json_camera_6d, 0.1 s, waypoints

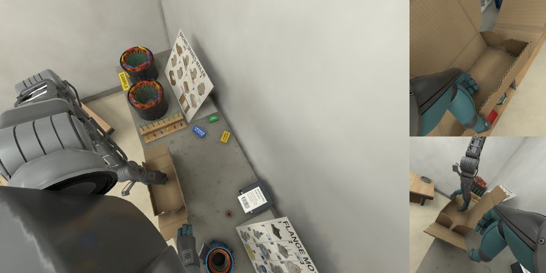R -76 396 678, -5 16 99, -22 -96 15, 42, tips 15 19 125, 20 76 126, 4 76 125, -12 76 122. L -257 230 878, -26 36 90, -96 -9 -25, 71, tips 15 -4 124, 21 -91 125, 4 -89 125, -12 -86 122. Base. Head 55 69. Camera 930, 0 -36 -93
{"right": {"position": [-0.076, 0.396, 0.678], "rotation": [-0.974, 0.212, -0.079, -0.221, -0.964, 0.145], "gripper": 0.042, "thumb": [0.015, 0.019, 0.125], "index": [0.020, 0.076, 0.126], "middle": [0.004, 0.076, 0.125], "ring": [-0.012, 0.076, 0.122]}, "left": {"position": [-0.257, 0.230, 0.878], "rotation": [0.005, 0.930, -0.367, -0.965, -0.092, -0.246], "gripper": 0.071, "thumb": [0.015, -0.004, 0.124], "index": [0.021, -0.091, 0.125], "middle": [0.004, -0.089, 0.125], "ring": [-0.012, -0.086, 0.122]}, "base": [0.000, 0.000, 0.000], "head": [0.959, 1.199]}

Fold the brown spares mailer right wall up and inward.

{"right": {"position": [-0.111, 0.437, 0.668], "rotation": [-0.983, 0.171, -0.061, -0.176, -0.982, 0.074], "gripper": 0.042, "thumb": [0.015, 0.019, 0.125], "index": [0.021, 0.076, 0.126], "middle": [0.004, 0.076, 0.126], "ring": [-0.012, 0.076, 0.122]}, "left": {"position": [-0.264, 0.233, 0.886], "rotation": [0.004, 0.933, -0.359, -0.954, -0.104, -0.281], "gripper": 0.071, "thumb": [0.015, -0.005, 0.125], "index": [0.021, -0.092, 0.125], "middle": [0.004, -0.090, 0.125], "ring": [-0.012, -0.086, 0.122]}, "base": [0.000, 0.000, -0.001], "head": [0.953, 1.199]}
